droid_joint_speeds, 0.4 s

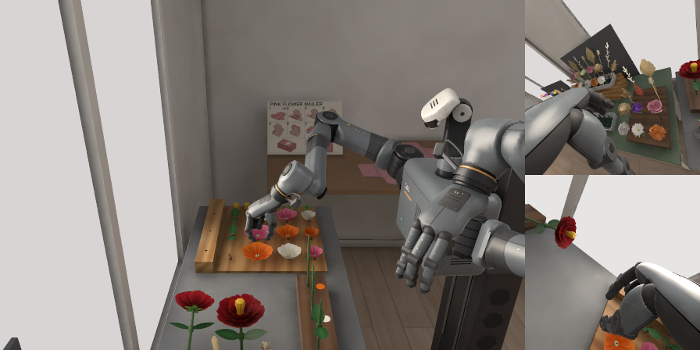R joints 95 61 -87 123 61 -75 92, 565 -52 188, 0 -1 -100, 100 -6 0, 15, tips 16 25 124, 25 68 125, 6 44 74, -13 40 67. L joints 106 135 -58 103 -84 107 -155, 299 478 472, 1 0 -100, -82 -58 -1, 96, tips 17 13 122, 29 -106 123, 6 -107 125, -18 -107 121. Torso joints 583. Base. Camera 594 1067 910, -3 -91 -42, -100 4 -1

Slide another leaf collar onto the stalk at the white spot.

[-0.26, 0.44, -0.14, -0.08, -0.19, 0.46, -0.39, 0.85, 0.000, 0.000, 0.000, 0.000, 0.000, 0.000, 0.000, 0.000, 0.000, 0.000, 0.000, 0.000, 0.00, 0.00, 0.00, 0.00, 0.00, 0.00, 0.00, 0.00, 0.000, 0.000, 0.000, 0.000, 0.000, 0.000, 0.000, 0.000, 0.000, 0.000, 0.000, 0.000, 0.001, 0.000, 0.000, 0.000]
